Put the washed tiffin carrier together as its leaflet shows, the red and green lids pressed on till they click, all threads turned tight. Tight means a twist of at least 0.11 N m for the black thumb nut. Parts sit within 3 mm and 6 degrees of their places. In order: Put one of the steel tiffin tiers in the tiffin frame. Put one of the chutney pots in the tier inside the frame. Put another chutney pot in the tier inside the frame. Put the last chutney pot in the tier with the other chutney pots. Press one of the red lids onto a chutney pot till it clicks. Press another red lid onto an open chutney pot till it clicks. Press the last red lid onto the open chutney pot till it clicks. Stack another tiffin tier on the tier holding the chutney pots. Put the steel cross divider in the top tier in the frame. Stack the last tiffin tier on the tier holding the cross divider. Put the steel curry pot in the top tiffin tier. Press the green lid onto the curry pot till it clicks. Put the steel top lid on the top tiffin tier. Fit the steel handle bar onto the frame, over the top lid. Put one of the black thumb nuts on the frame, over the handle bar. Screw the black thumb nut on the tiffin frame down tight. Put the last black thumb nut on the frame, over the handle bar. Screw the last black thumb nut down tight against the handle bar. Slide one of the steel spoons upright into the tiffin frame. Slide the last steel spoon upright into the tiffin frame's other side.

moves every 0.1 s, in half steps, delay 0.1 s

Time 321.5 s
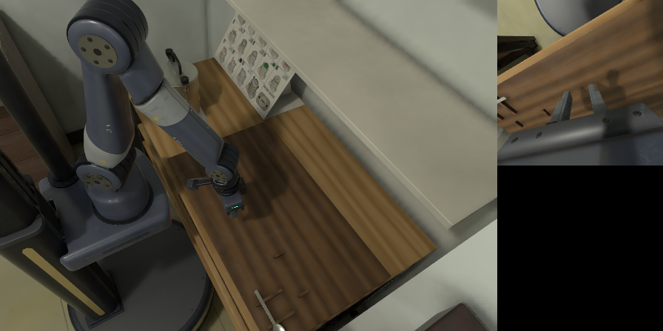C554 R504708362510599503469500595035e454578366

R519502442495532518500
R517502443497532517500
R518504445499534516500
R520504444500534518500
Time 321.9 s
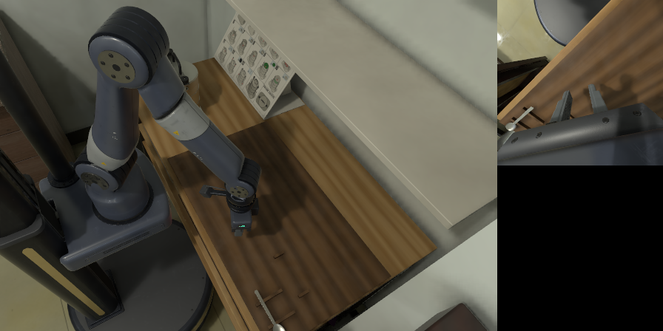C554 R508709349497600499494500600035e462581361

R518504445501532517500
R518504445503534516500
R519504447503534516500
R520504449503532516500
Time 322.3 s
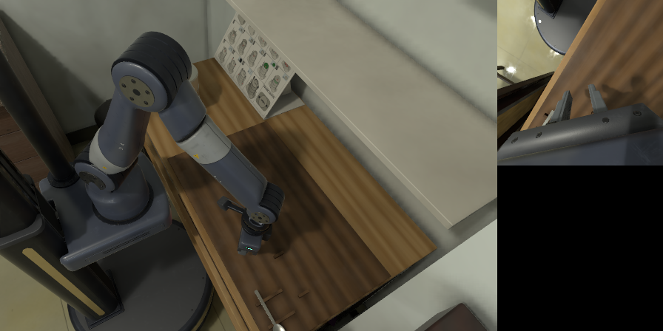C554 R512710337484599503520500598035e471586354

R520504449505532515500
R519504447508534516500
R520504449507532514500
R522504448507534514500
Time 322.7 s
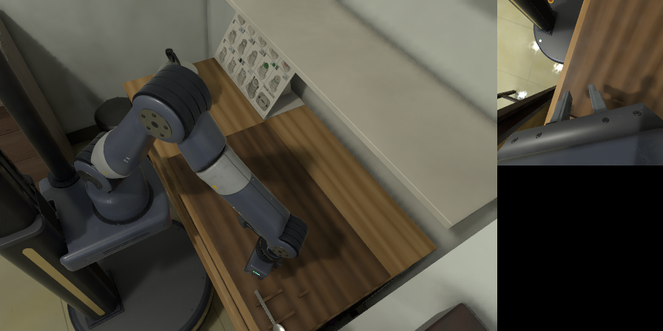C554 R517711325474596513544500590035e479594344

R520504449509534514500
R521504450510532513500
R521504450512532512500
R523504450512534512500
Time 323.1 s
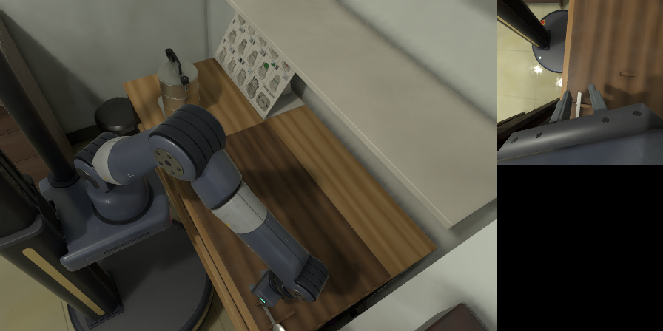C554 R521712314469591527565500576035e484604333

R522502452511532510500
R521502455511530510500
R516502464510524506500
R511502477508516503500
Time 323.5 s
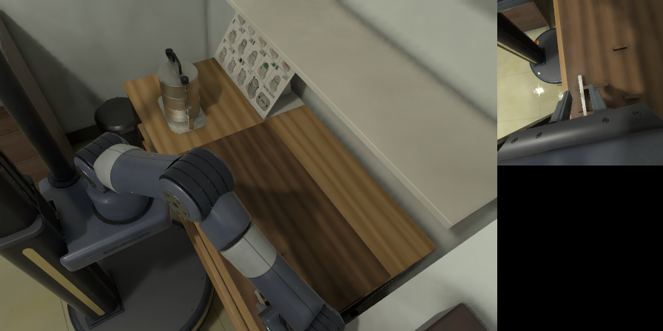C554 R526713303469585543582501557035e488616322

R507500486505510502500
hold
hold
hold
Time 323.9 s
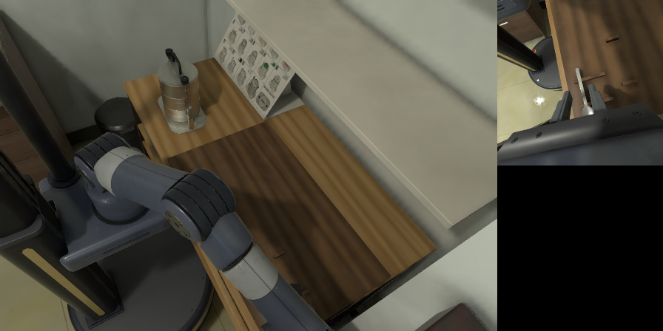C554 R528714299472583549586500550035e489621318

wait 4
R500500504
hold
R499498503
hold
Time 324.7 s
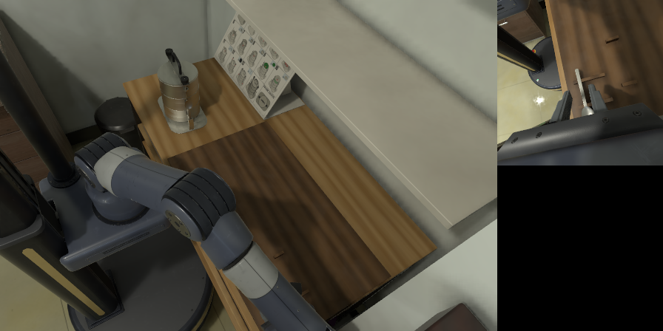C554 R528714300472583549586500551035e489621318

hold
R498510501500500500488
R499524498
R499530498
R499530498
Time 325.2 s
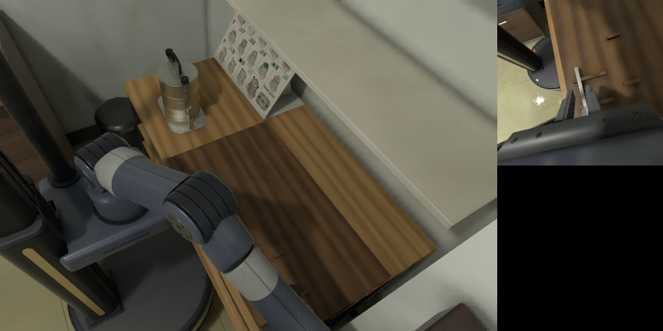C554 R528717299471583549586500551023e489623317

R498528501
R498524501
R498520501
R500518500
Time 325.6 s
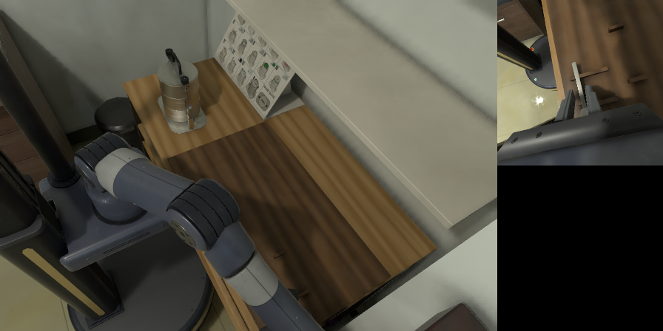C554 R528724299471583549586500551023e491627316

hold
R499502503
hold
hold
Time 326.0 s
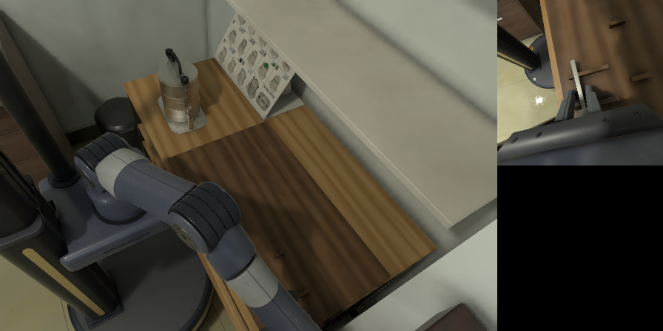C554 R528725299471583549586500551023e491628316

R498498501500502500478
hold
hold
hold
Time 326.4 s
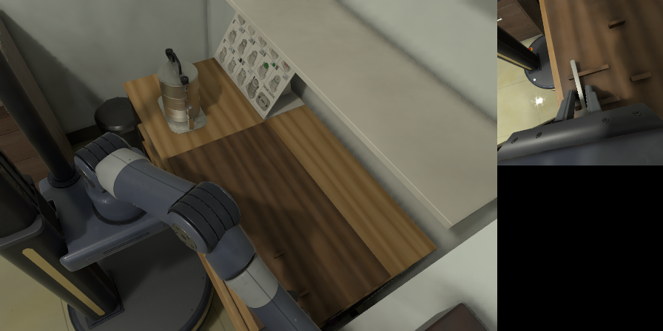C554 R528725299472583549587500550023e491628316

hold
hold
hold
hold
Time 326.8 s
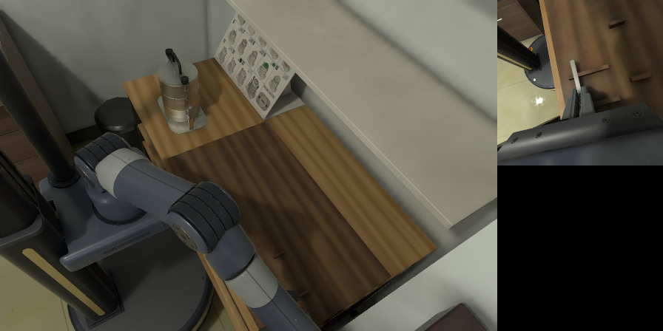C554 R528725299472583549587500550007e491628316

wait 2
R500480500
R498462501
R498446501
R499442503
R499464503
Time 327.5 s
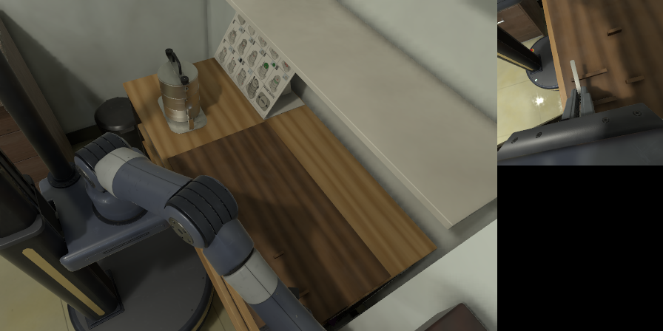C554 R528718299472583549587500550007e489624317

R499492503
R498504501
hold
hold
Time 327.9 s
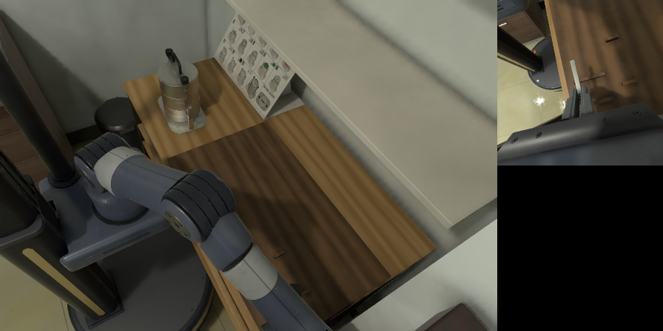C554 R528714299472583549587500550007e489622318

hold
B500504500
B500516500
B500531500
B501544500
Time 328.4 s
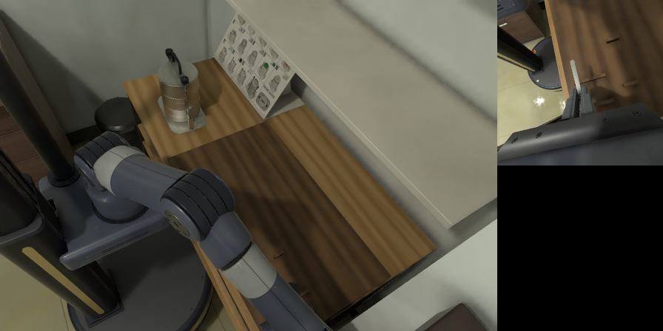C554 R527714301472582549587500550007e487621320

B501551500
B501554500
B500548500
B500538500
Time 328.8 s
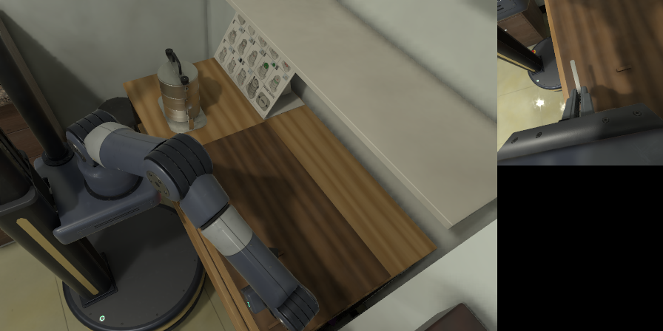C554 R516714320472583549587500550007e477621339

B500525500
hold
hold
R493498514496500497500 B500500500
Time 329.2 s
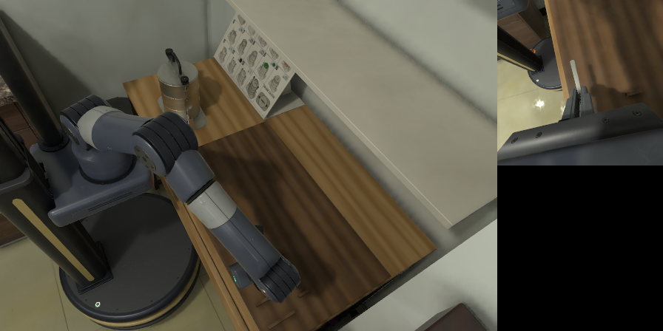C554 R510714330472583549587500550007e471621348

R484494536491500495500
R475488560486500493500
R468488573484502490500
R459486586481502487500
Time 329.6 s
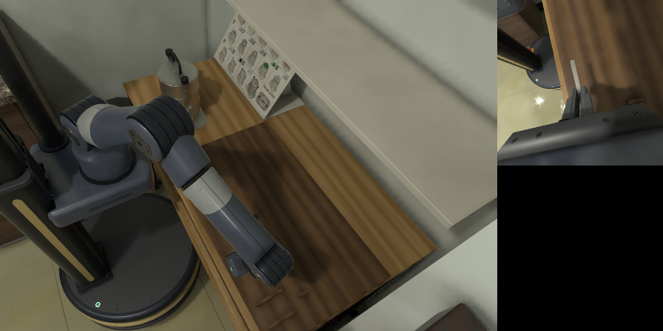C554 R507713337474586544587500550007e468612354

R452486587479502488500
R446486587477502489500
R443488585479502488500
R438488584479500488500
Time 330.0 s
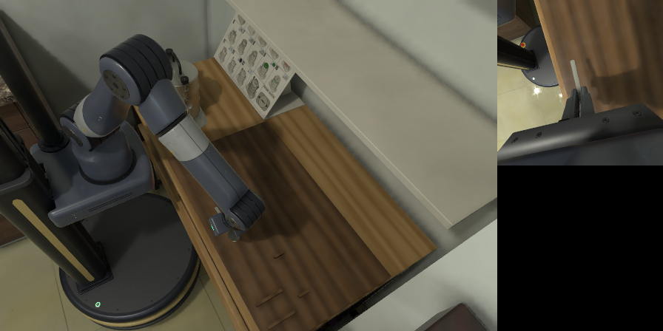C554 R496710358485595528588500548007e454590374

R437488583480500490500
R436488581480502490500
R437488578479502488500
R436488581479502488500
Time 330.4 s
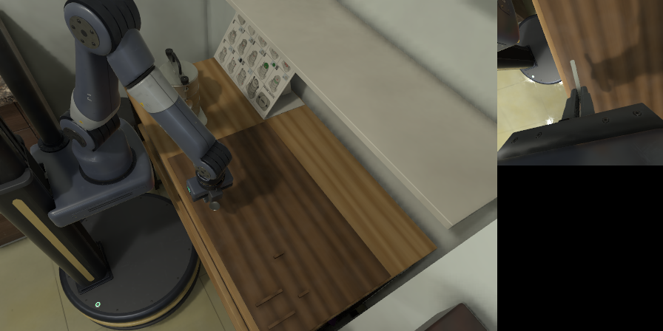C554 R483708376494599511588500548007e438579390

R435488579480502490500
R435486579480500490500
R438486580480500490500
R443488576482502491500
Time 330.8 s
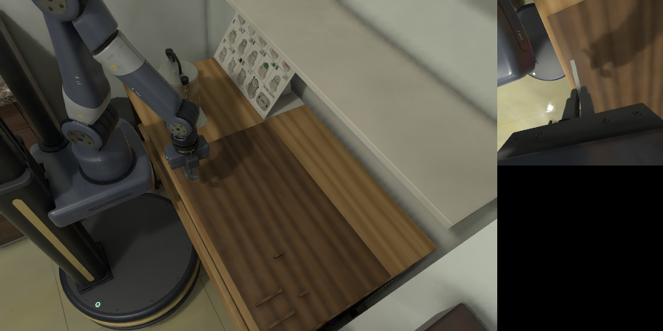C554 R471705392502600496588500547007e424575399

R445490570482502491500
R445490566483502492500
R448490564483502492500
R450488563483502492500
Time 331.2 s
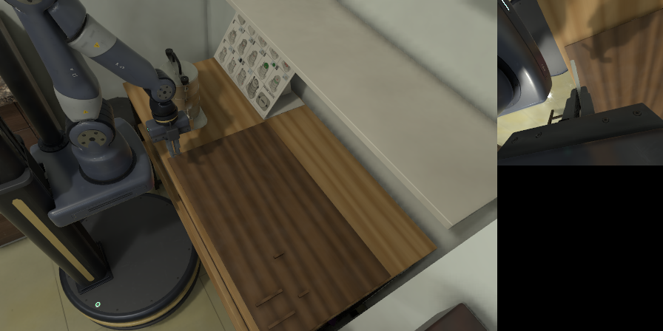C554 R457702409511597480588500547007e409574400

R452488562485502492500
R450488563484502494500
R446488569481502493500
R443486576479502492500
